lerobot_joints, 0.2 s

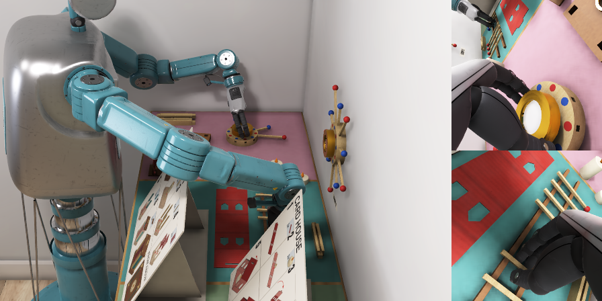R joints 94 65 -114 75 119 -55 -76, 469 -444 20, -8 -26 -96, 28 92 -27, 11, tips 15 34 124, 21 60 126, 4 60 125. L joints 52 14 -29 71 64 -83 -81, 568 101 41, 25 -5 -97, 19 98 0, 69, tips 16 -4 125, 21 -88 125, 4 -88 125. Torso joints 287. Base. Camera -50 -1600 1067, 27 81 -52, 95 -31 1
{"right_j1.pos": 93.8, "right_j2.pos": 65.1, "right_j3.pos": -114.1, "right_j4.pos": 74.9, "right_j5.pos": 119.2, "right_j6.pos": -55.4, "right_j7.pos": -76.4, "right_grip.pos": 12, "right_thumb_x.pos": 14.9, "right_thumb_y.pos": 33.6, "right_thumb_z.pos": 124.1, "right_index_x.pos": 20.7, "right_index_y.pos": 59.8, "right_index_z.pos": 125.6, "right_middle_x.pos": 4.0, "right_middle_y.pos": 60.4, "right_middle_z.pos": 125.2, "left_j1.pos": 51.5, "left_j2.pos": 14.3, "left_j3.pos": -29.3, "left_j4.pos": 70.8, "left_j5.pos": 64.3, "left_j6.pos": -83.3, "left_j7.pos": -81.5, "left_grip.pos": 71, "left_thumb_x.pos": 15.6, "left_thumb_y.pos": -4.2, "left_thumb_z.pos": 124.5, "left_index_x.pos": 21.5, "left_index_y.pos": -88.1, "left_index_z.pos": 125.3, "left_middle_x.pos": 3.8, "left_middle_y.pos": -87.6, "left_middle_z.pos": 125.4, "t1.pos": 286.8, "forward.pos": 0.0, "left.pos": 0.0, "turn_left.pos": 0.0}

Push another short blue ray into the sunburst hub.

{"right_j1.pos": 93.8, "right_j2.pos": 65.1, "right_j3.pos": -114.2, "right_j4.pos": 75.1, "right_j5.pos": 118.8, "right_j6.pos": -55.1, "right_j7.pos": -76.1, "right_grip.pos": 12, "right_thumb_x.pos": 14.9, "right_thumb_y.pos": 33.4, "right_thumb_z.pos": 124.2, "right_index_x.pos": 20.7, "right_index_y.pos": 60.0, "right_index_z.pos": 125.7, "right_middle_x.pos": 4.0, "right_middle_y.pos": 61.3, "right_middle_z.pos": 125.3, "left_j1.pos": 53.5, "left_j2.pos": 13.7, "left_j3.pos": -30.0, "left_j4.pos": 67.0, "left_j5.pos": 66.5, "left_j6.pos": -85.4, "left_j7.pos": -87.1, "left_grip.pos": 79, "left_thumb_x.pos": 15.7, "left_thumb_y.pos": -2.3, "left_thumb_z.pos": 124.5, "left_index_x.pos": 21.5, "left_index_y.pos": -91.5, "left_index_z.pos": 125.3, "left_middle_x.pos": 3.8, "left_middle_y.pos": -92.2, "left_middle_z.pos": 125.5, "t1.pos": 286.8, "forward.pos": -0.1, "left.pos": 0.1, "turn_left.pos": 0.0}
